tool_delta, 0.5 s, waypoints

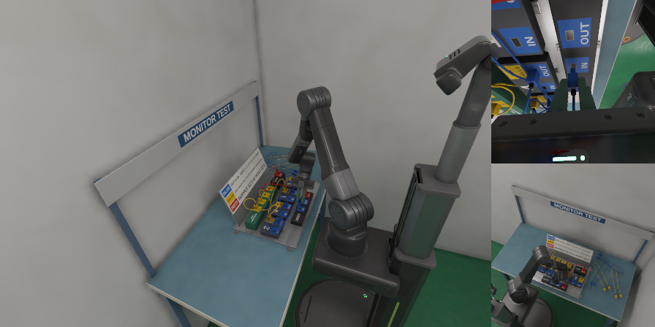R 178 839 927, -25 87 -42, 89 4 -46, 15. Base. Camera 920, -7 52 85, 99 13 0

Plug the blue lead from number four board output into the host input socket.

R501501503500500500486
